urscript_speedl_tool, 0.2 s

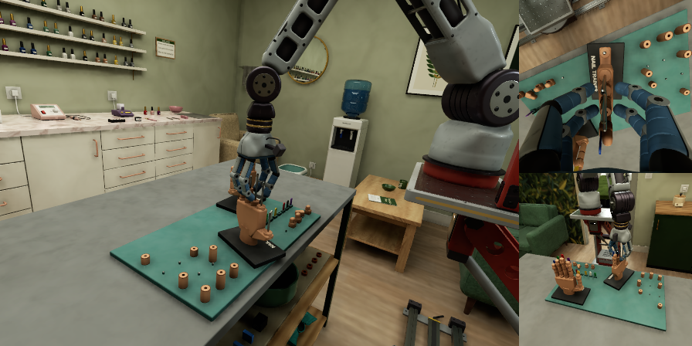R 11 246 639, 2 100 1, -79 2 -61, 28, tips 18 -22 147, 18 22 146, -18 20 145, -18 -18 145. Camera 412, 3 30 95, 100 -9 0

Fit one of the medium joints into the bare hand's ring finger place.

speedl(in_tool([0.000, 0.000, 0.000, 0.00, 0.00, 0.00]), a=5)
rq_move(195)
set_thumb([0.000, 0.000, 0.000])
set_index([0.000, 0.000, 0.000])
set_middle([0.000, 0.007, 0.004])
set_ring([0.000, -0.011, 0.010])
